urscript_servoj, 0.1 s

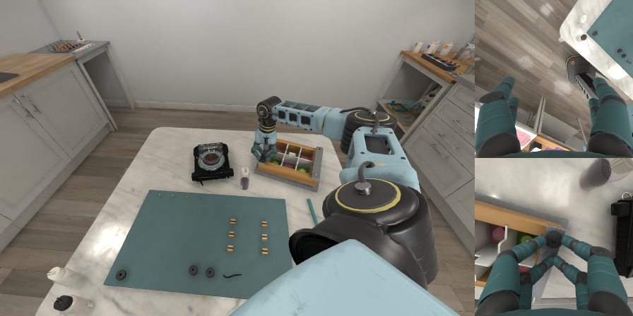R joints 53 74 -66 75 -96 76 138, 455 -525 92, 0 0 -100, 75 66 0, 19, tips 19 -17 130, 19 18 131, -19 4 130, -19 -5 130. L joints 169 69 -135 102 121 -115 109, 360 369 475, 0 0 -100, -19 -98 0, 112, tips 19 66 131, 19 -66 131, -19 -66 131, -19 66 131. Torso joints 810. Base. Head -43 46. Camera 114 -56 652, 51 -48 -72, -68 -73 0
servoj([0.9274, 1.2933, -1.1488, 1.3072, -1.6834, 1.3290, 2.4095]) # right
rq_move(213) # right
set_thumb([0.019, -0.017, 0.130]) # right
set_index([0.019, 0.018, 0.131]) # right
set_middle([-0.019, 0.004, 0.130]) # right
set_ring([-0.019, -0.005, 0.130]) # right
servoj([2.9582, 1.1981, -2.3515, 1.7880, 2.1057, -2.0158, 1.9052]) # left
rq_move(0) # left
set_thumb([0.019, 0.066, 0.131]) # left
set_index([0.019, -0.066, 0.131]) # left
set_middle([-0.019, -0.066, 0.131]) # left
set_ring([-0.019, 0.066, 0.131]) # left
set_torso([0.810])
set_base([0.000, 0.000, 0.0000])
set_head([-0.7501, 0.7945])

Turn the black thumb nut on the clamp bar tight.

servoj([0.9335, 1.2882, -1.1479, 1.3099, -1.6864, 1.3373, 2.2334]) # right
rq_move(226) # right
set_thumb([0.019, -0.018, 0.130]) # right
set_index([0.019, 0.019, 0.131]) # right
set_middle([-0.019, 0.005, 0.130]) # right
set_ring([-0.019, -0.006, 0.130]) # right
servoj([2.9596, 1.2007, -2.3518, 1.7895, 2.1047, -2.0169, 1.9054]) # left
set_base([0.000, 0.000, 0.0001])
